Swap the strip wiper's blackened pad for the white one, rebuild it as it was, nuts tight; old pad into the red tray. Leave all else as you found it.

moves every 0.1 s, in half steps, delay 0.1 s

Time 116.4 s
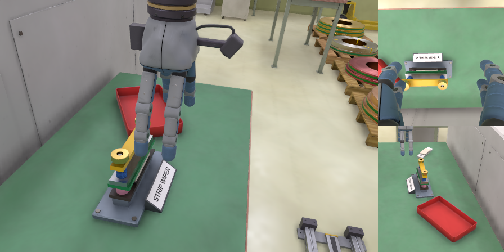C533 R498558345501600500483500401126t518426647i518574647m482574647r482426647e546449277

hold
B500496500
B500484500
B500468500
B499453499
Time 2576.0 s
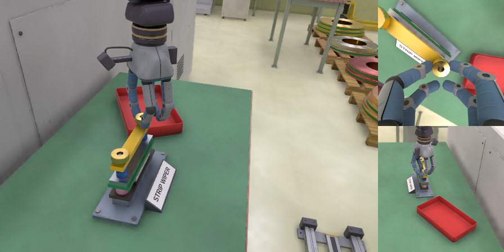C533 R487576378500600500440500580024t519480646i518520647m482510643r482490643e539456324

R485500508502382500500
R485500508502382500500
R485498506502382500500t499508497i501489496m500501500r500499500
R482498502500380500500t499507498i501490497m500502501r500498501
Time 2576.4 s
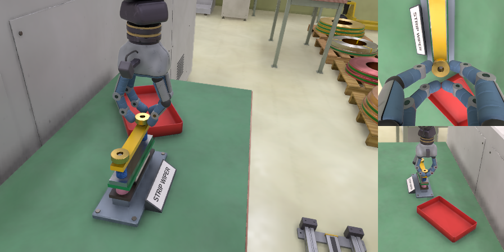C533 R483576380500600500400500500023t520480646i518520647m482508643r482492643e537458325

R482500498500380500500t499506498i501491497m500503501r500497501
R483500494502380500500t499507498i501491497
R485500490502382502500i501491497
R486500487500382502500t499508498i501490497m500499500r500501500
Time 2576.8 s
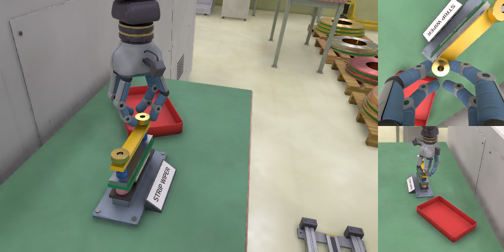C533 R480576379500600500432500426025t519480647i518520647m482511644r482489644e536458325

R490500483500382500500i501490497m500499500r500501500
R492500483502380500500t499509497i501488496m500498499r500502499
R500500480502380500500t499508497i501491497m500501500r500499500
R500500482500386502500t499508497i501492497
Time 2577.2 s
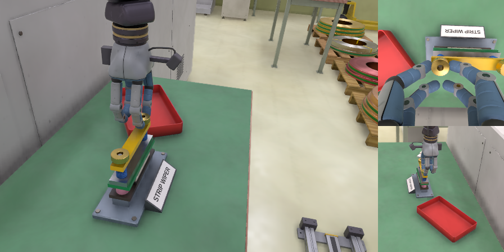C533 R479576376500600500509500400024t519479647i518520646m482509643r482490643e535458324

R502500486500404500500i501492498m500502501r500498501
R505500489500428500500t499509497i501490497m500499500r500501500
R503500494500460500500t499511496i501486495m500496498r500504498
Rt500512496i501486495m500495498r500505498
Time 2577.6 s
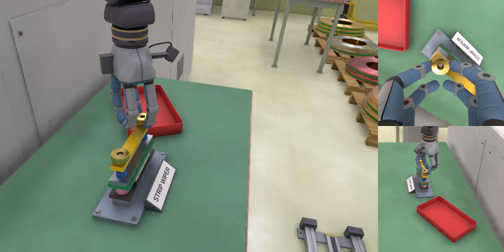C533 R480576373500600500557500418024t519479647i518520646m482510643r482490643e536457322

Rt500511496i501487496
Ri501487496m500499500r500501500
Rt500508497i501491497
R500498500500506500500t500503499i500497499
R500498502500514500500t500499500i500501500m500501500r500499500
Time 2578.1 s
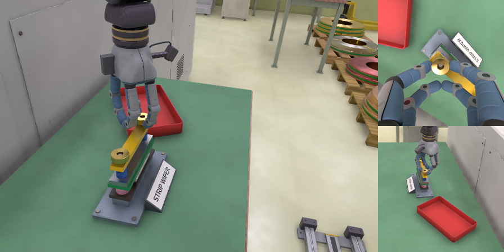C533 R480576373500600500557500417025t519479647i518520646m482507643r482492643e536457322

R498500504500528500500
R497500506500544500500i500501500
R497500510500572500500t500499500i500501500m500502500r500498500
R498500514500596500500t500497500i500503500m500504500r500496500
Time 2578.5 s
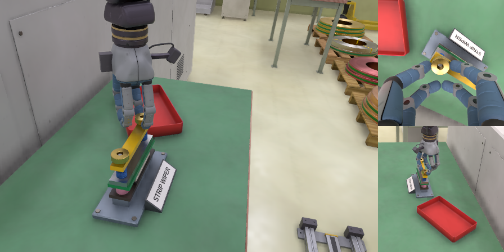C533 R479576375500600500528500404029t519477647i518522647m482508643r482492643e536457323

R500500516498608500500t500493500i500506500m500511502r500489502
R502500516498610500500i500506500m500515503r500485503
R506500515498610500500t500497500i500504500m500514503r500486503
R508502515500612498500m500510502r500490502
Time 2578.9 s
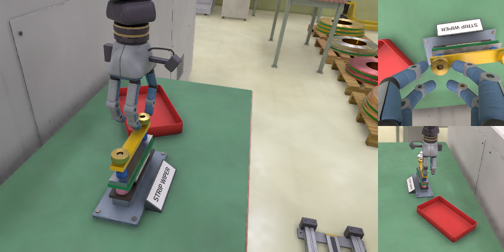C533 R479576377500600500463500407040t519471647i518527647m482519645r482481645e535458324

R512500513500612498500m500506501r500494501
R513500511500612500500
R515500508498612500500r500498501
R517502504498612500500
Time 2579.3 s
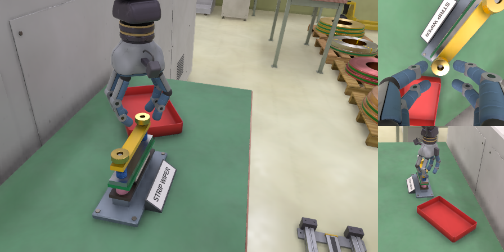C533 R482576380500600500405500470040t519471647i518528647m482527646r482473646e536458326

R516500500500610500500
R518498498500610500500
R516500496498612500500
R515500492498612500500
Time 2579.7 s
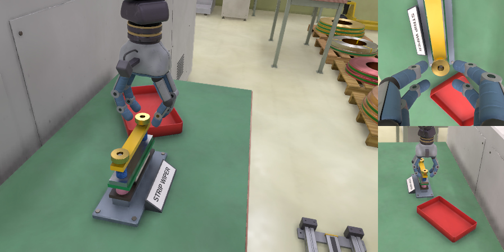C533 R485576380500600500411500545040t519471647i518528647m482527646r482472647e538457325

R513500488500610500500
R509500487500604500500
R505502491500568500500
R502500496498528500500
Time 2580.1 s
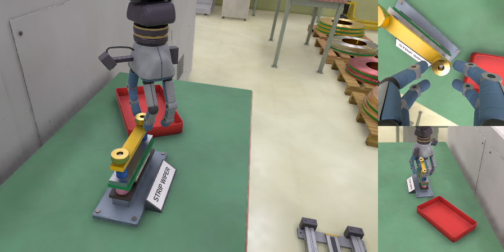C533 R487576378500600500458499591040t519471647i518528647m482527646r482472647e540456324

hold
R500500500500500500500
hold
R500500500
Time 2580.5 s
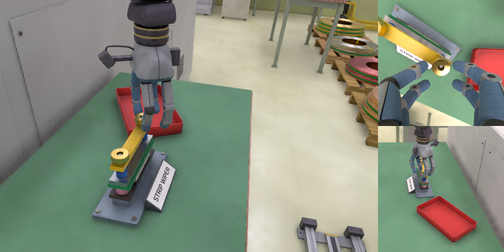C533 R487576377500600500460500592040t519471647i518528647m482527646r482472647e540456324

Rt499503500i500498500m500499501r500502500
Rt499506500i500495500m500496501r500505500
Rr500505500
Rt500506500i500495500m500495500r500505500
Rt500506500i500495500m500494500r500505500
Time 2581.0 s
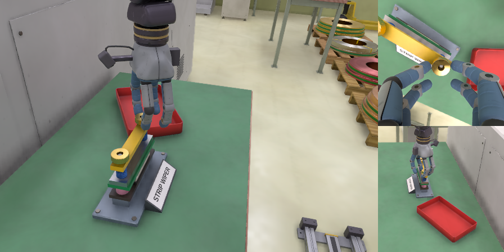C533 R487576377500600500460500592031t518477647i518524647m482524647r482476647e540456324

Ri500495500m500494500r500505500
Rt500503499i500496499m500496499r500504499
Rt500507496i500489496m500491496r500509496
R500500500500498500500t500511495i500484494m500487494r500513494
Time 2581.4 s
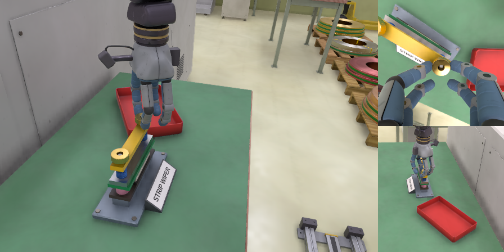C533 R487576377499600500460500592026t518480647i518522647m482517646r482483646e540456324

R500500502500490500500
R498500504500478500500
R497500506500460500500i500484494
R495498507500440500500t500511496m500499500r500501500
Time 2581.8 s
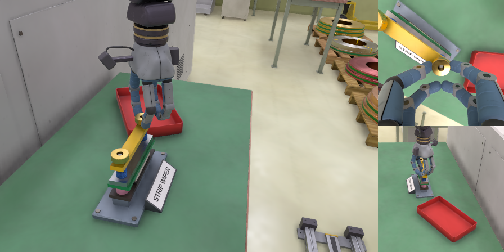C533 R487576378500600500447500585024t518480646i518520646m482507641r482493641e540456324

R491498509502416500500i500485495
R487500510502396500500
R485500508500386500500
R485498508500384500500
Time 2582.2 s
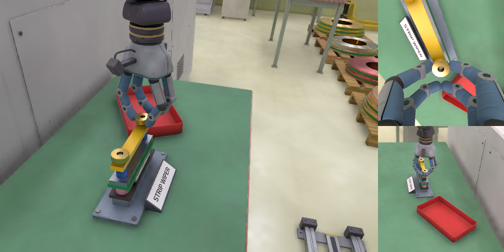C533 R485576380500600500406500534024t519480646i518520646m482507642r482492641e538457325

R482500504502384500500
R482500500502384502500
R482500498502384502500
R485500492500386500500
